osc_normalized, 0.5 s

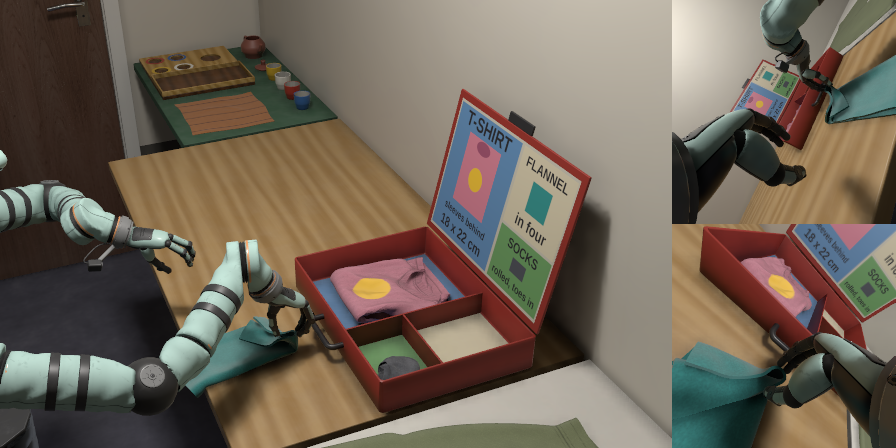R 704 -112 835, -10 4 -99, 99 -7 -11, 31, tips 13 18 104, 18 61 105, 3 61 105. L 547 96 902, 50 0 -86, -78 44 -45, 40, tips 13 -13 104, 18 -66 106, 3 -66 105. Base. Camera 291 -1420 1882, 32 80 -51, 92 -38 -2

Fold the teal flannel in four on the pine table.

[0.004, -0.007, 0.208, -0.040, -0.099, 0.066, 0.26, 0.000, 0.000, 0.000, 0.000, 0.000, 0.000, 0.000, 0.000, 0.000, 0.000, 0.000, 0.000, 0.000, 0.000, 0.000, 0.01, 0.000, 0.000, 0.000, 0.000, 0.000, 0.000, 0.000, 0.000, 0.000, 0.000, 0.000, 0.000]
